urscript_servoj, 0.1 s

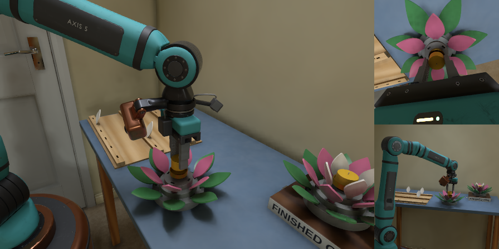R joints 46 1 109 0 70 143, 468 -427 103, 0 0 -100, -17 -99 0, 37. Camera 203 -792 406, 56 71 -42, 79 -61 2
servoj([0.8105, 0.0188, 1.9000, 0.0023, 1.2204, 2.5016])
rq_move(170)

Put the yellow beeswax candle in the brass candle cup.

servoj([0.8109, 0.0196, 1.9018, 0.0013, 1.2182, 2.5022])
rq_move(179)
